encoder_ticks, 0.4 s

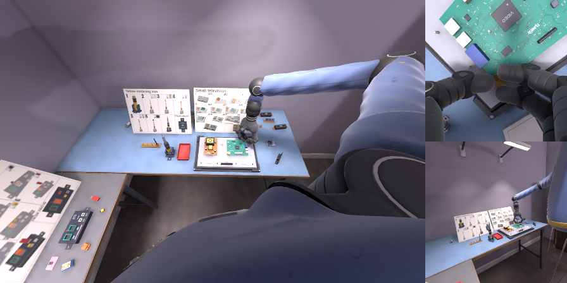R joints 83 67 -107 115 -73 -5 115, 547 -439 826, -14 5 -99, 92 36 -11, 1, tips 0 -13 158, 15 10 158, -15 10 159. Torso joints 772. Base. Head -22 54. Camera 123 -36 1578, 54 -22 -81, -37 -93 0
2996,2815,825,3357,1220,1994,3358,1,0,-13,158,15,10,158,-15,10,159,772,0,0,2048,1797,2663

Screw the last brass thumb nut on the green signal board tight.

2983,2815,840,3356,1214,1997,3520,0,0,-11,157,15,10,159,-15,8,158,772,0,0,2048,1798,2663
